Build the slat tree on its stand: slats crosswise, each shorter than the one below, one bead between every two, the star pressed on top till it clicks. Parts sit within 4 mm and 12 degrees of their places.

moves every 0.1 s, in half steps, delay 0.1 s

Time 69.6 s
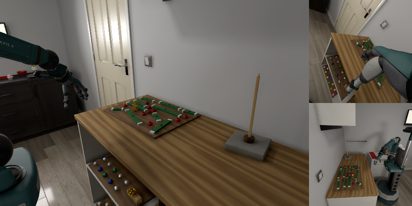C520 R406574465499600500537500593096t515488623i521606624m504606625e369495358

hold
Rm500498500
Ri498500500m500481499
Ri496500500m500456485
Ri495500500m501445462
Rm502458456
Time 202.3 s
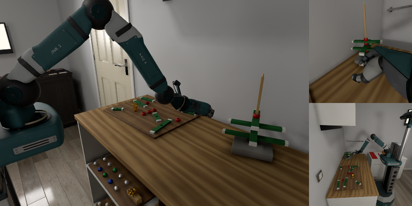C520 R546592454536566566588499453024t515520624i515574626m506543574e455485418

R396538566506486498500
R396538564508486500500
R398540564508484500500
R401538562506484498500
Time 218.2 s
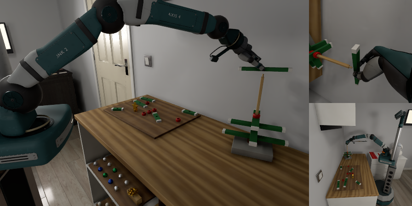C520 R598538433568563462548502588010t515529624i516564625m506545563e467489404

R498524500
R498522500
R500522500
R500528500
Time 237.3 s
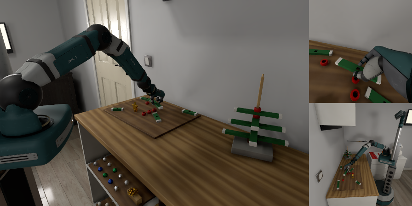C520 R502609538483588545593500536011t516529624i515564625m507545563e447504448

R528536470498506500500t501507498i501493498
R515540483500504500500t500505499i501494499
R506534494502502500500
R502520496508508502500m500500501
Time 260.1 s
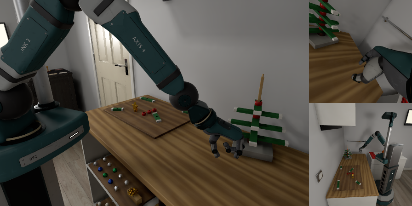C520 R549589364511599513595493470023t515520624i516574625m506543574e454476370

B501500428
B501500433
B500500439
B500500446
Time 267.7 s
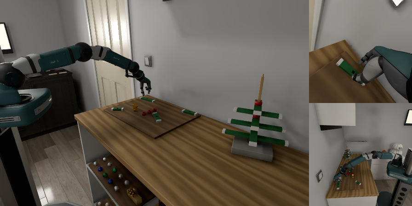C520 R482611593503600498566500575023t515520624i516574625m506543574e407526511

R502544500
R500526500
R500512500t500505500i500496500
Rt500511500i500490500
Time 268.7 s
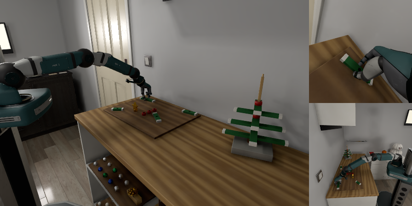C520 R482618593503600498566500575010t516529624i516565625m506543572e408531511

R498500500498492496500t501514496i502487496m500500497
R498500502493484490500m500500497
R496500502489474485500m500500497
R496500502485464479500m500500497
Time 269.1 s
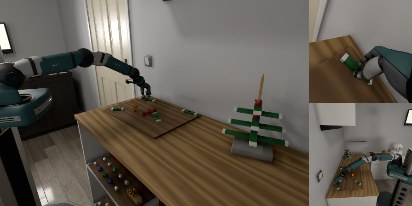C520 R482618593510599494557499582010t515529624i516565625m506544568e407531512

R494500500484460473500
R494502500486458471500m500500497
R494502498486460467500
R492502498488460465500
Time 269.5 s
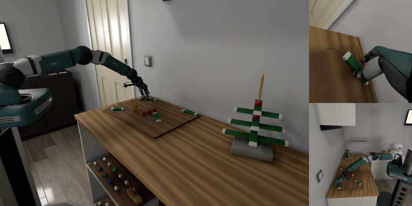C520 R482618593534594490530500595010t516530624i516565625m507544565e406526512

R492504498492462462500m500501498
R492504498494466460500
R494506496496468458500
R494506496497470454500
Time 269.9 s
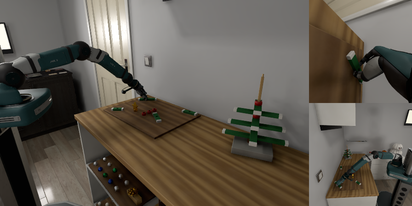C520 R481618593562579498504500600010t516530624i516565625m507545563e404521513

R494506496499474454500
R496506496501480456500
R496506496502486466500
R498502496503492476500
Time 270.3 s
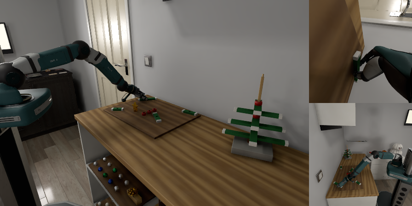C520 R481618593582556510488500599010t516529624i516565625m507545563e403522513

R500486498501496486500
R498466498
R487446489500500500500
R475436477500500504500
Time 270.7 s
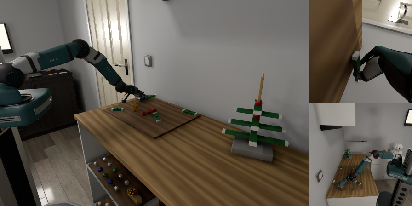C520 R480612592585551512486500599010t516529624i516565625m507545563e402516512

R462422466
R453412457498500504500
R447404451498500506500
R443402447498500508500
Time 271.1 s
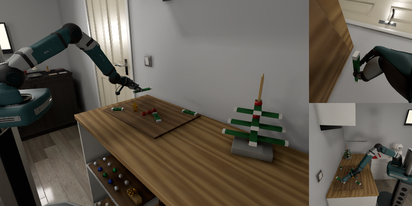C520 R470594584584554512486500599010t516529624i516565625m507545563e396495506

R443402447
R447408449498500506500
R460428460498502506500
R474452471
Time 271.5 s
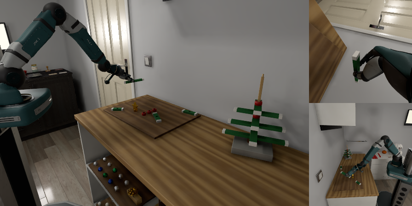C520 R458575574581557512486500599010t516529624i516565625m507545563e385476494

R489476485
R498492494
hold
hold
hold
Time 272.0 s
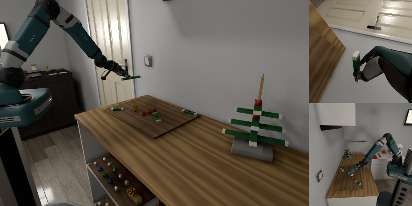C520 R457572572581558511486500599010t516529624i516565625m507545563e383473492

R500498500500500500500 B500500495
B500500487
R500500500 B500500476
R502500498 B500500467
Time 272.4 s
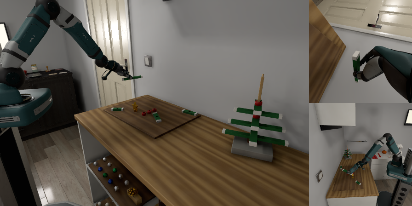C520 R461572568581558508490500599010t516529624i516565625m507545563e385473490

B500500458
R502500498 B500500450
B500500442
B500500436
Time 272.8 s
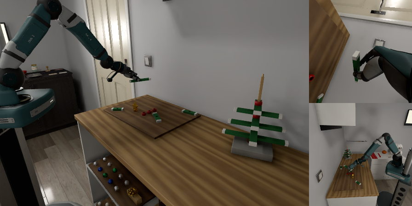C520 R477572548582558496504500600010t516529624i516565625m507545563e390473482

R500500498 B500500430
B500500425
B500500421
B499500419
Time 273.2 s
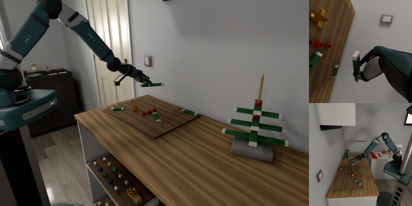C520 R496572514579558479526500597010t516529624i516565625m507545563e396473469

R500498498 B499500418
R500498498 B500500418
B500500418
B500500420
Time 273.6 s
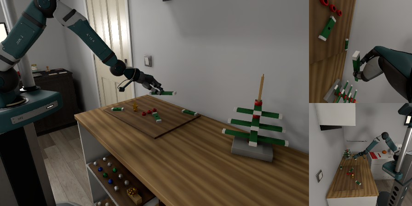C520 R507572472571558460549500587010t516529624i516565625m507545563e400473453

B500500424
B500500428
R500500500 B499500434
B499500440
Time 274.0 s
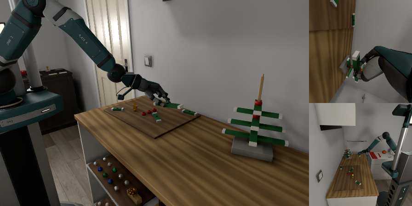C520 R508572435561558446566500575010t516529624i516565625m507545563e399473439

B500500447
B500500455
R500500500 B500500464
B500500474
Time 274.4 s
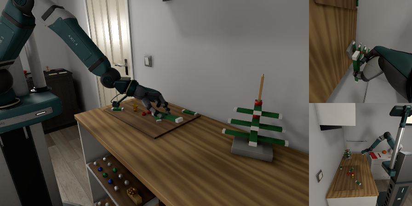C520 R505572411553558438576500565010t516529624i516565625m507545563e397473430

B500500483
R500500502
B505500499
B514500501
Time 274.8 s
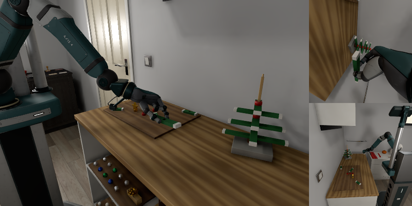C520 R503572406551558436578500563010t516529624i516565625m507545563e397473428

B526500501
B537500502
B547500502
B554500502
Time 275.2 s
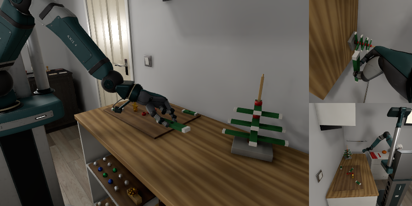C520 R513572394551558436578500563010t516529624i516565625m507545563e406473417

B560500501
B564500501
B567500501
B567500501
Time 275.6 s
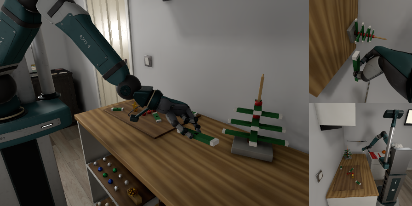C520 R530572374551558436578500563010t516529624i516565625m507545563e423473396

B566500500
B562500500
B556500500
B548500500
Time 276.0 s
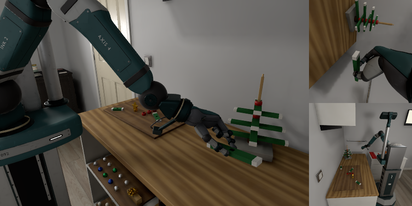C520 R547572353551558436578500563010t516529624i516565625m507545563e440473375

B539500500
B529500500
B518500500
B508500501
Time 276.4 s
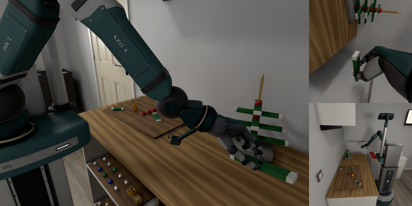C520 R556572343551558437578500563010t516529624i516565625m507545563e449473365

B501500508
B499500521
R500500502 B499500536
R502500502 B500500550
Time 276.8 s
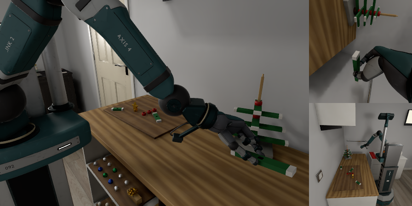C520 R558572353555558440574500568010t516529624i516565625m507545563e450473369

B500500561
R498498502 B500500569
B500500573
B500500573
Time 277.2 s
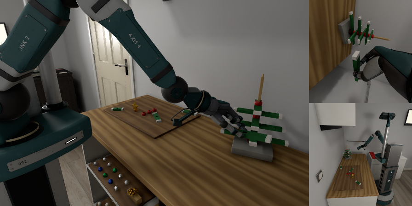C520 R560572388566558452559500581010t516529624i516565625m507545563e452473382

R500500500 B500500571
B500500566
R500500500 B500500557
B500500545
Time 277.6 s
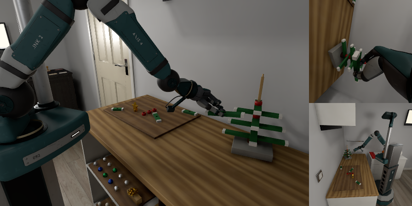C520 R556572422574558466542500591010t516529624i516565625m507545563e451473395

R500500498 B500500531
B500500516
R502500496
hold
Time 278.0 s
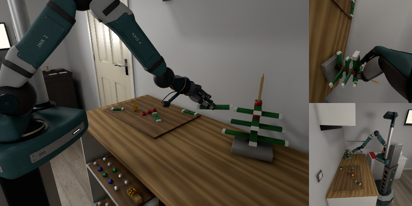C520 R554572432576558470537500593010t516529624i516565625m507545563e450473398

R500500500
hold
hold
R502496500
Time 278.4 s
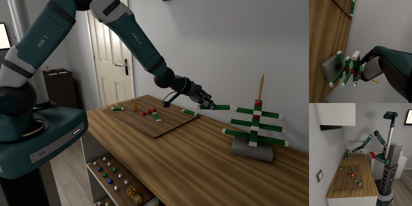C520 R554572431576558470537500593010t516529624i516565625m507545563e450473398

R510480497
R520460495500502502500
R538432494502506504500
R554408493502506506500
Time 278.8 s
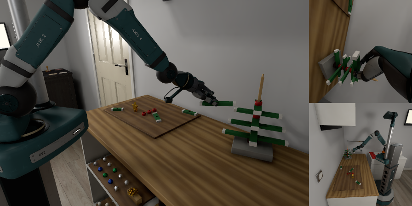C520 R559564431575559469539500592010t516529624i516565625m507545563e448471397

R564400492502506506500
R572398496502506504500
R584406497502506504500
R592418501502506504500
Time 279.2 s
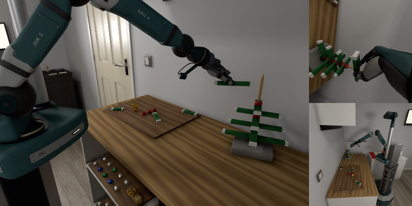C520 R574543430571562466543501590010t516529624i516565625m507545563e450472395

R601442508502506504500
R601464514502504502500
R583488513
R559502511
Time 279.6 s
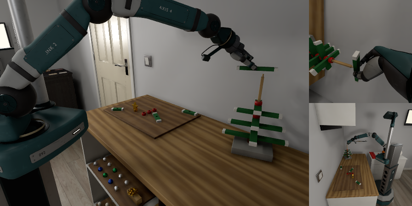C520 R594535432567565464546501589010t516529624i516565625m507545563e463486398

R528502506
R508500504
hold
hold
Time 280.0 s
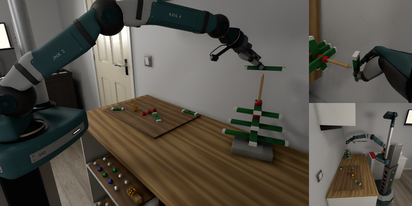C520 R597535433568564464546501589010t516529624i516565625m507545563e467490399

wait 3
R500498502
hold
R500500500
hold
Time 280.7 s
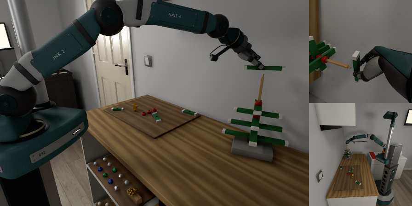C520 R598535433568564464546500589010t516529624i516565625m507545563e467490399

hold
R500514498502500500500
R500526498502502500500
R502530498
R500524500
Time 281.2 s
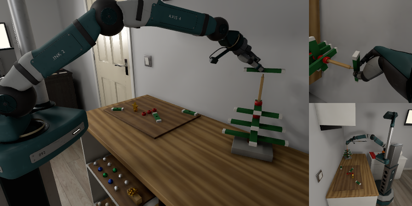C520 R598539433568564465547500589010t516529624i516565625m507545563e467491399

R500520500
R498520500
R500524500
R500532500
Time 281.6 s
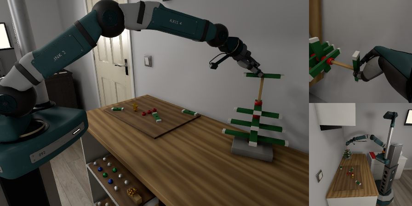C520 R598543433568564465547500589010t516529624i516565625m507545563e468492400

R500552500
R500570500
R500580500
R500576500
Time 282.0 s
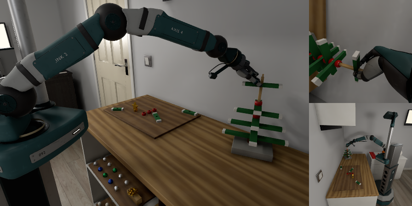C520 R598556433568564465547500589010t516529624i516565625m507545563e470496400

R498556500
R498534500t501510497i501490497
R498514500t500504499i500497499
R500504500t500499500i500501500
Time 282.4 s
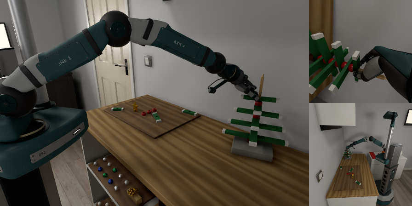C520 R598566433568564465547500589010t516529624i516565625m507545563e472499401

Rt500497500i500503500
Rt500495500i500504500
Rt500492500i500507500m500499505
Ri500505500m500500506
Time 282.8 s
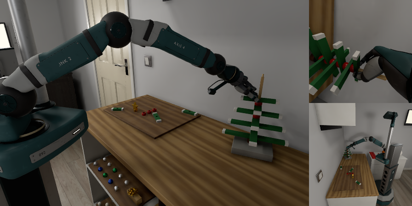C520 R598566433568564465547500589016t515525624i515569625m507545563e472499401

Rm500500506
Ri500501501m500500506
Rm500499505
hold
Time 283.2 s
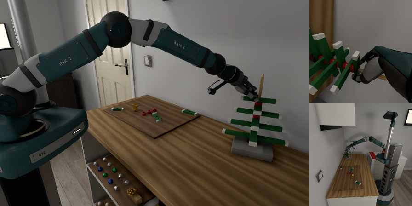C520 R598566433568564465547500589023t515520624i515574625m507544571e472499401

Rm500500502
hold
R498498500
R486486507500498500500
R473474516500496500500
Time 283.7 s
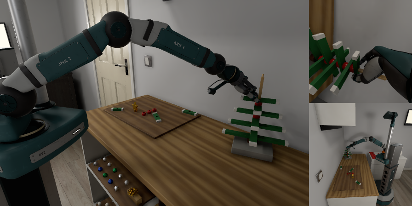C520 R597565434568564465546500589024t515520624i515574626m507543574e471497401

R454468529500494500500
R440472538500492500500
R438480544500490498500
R438492544500490498500
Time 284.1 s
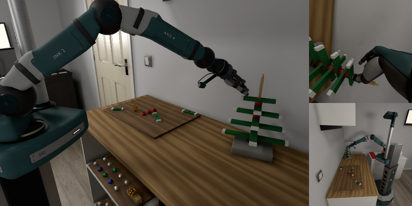C520 R586559441571563469541499591024t515520624i515574626m507544574e463487402

R427508554500488500500
R413522563498486500500
R406532570498484498500
R402538572500482498500
